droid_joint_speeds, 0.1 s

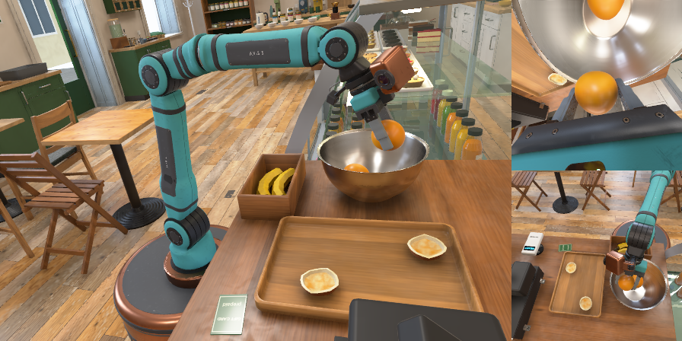R joints 16 4 86 1 64 -3, 769 -200 1076, 43 -11 -90, 23 97 -1, 66. Camera 716 -955 1394, -30 84 -45, 95 27 -14

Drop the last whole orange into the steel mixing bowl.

[-0.10, -0.01, 0.15, -0.05, -0.14, 0.11, 0.44]
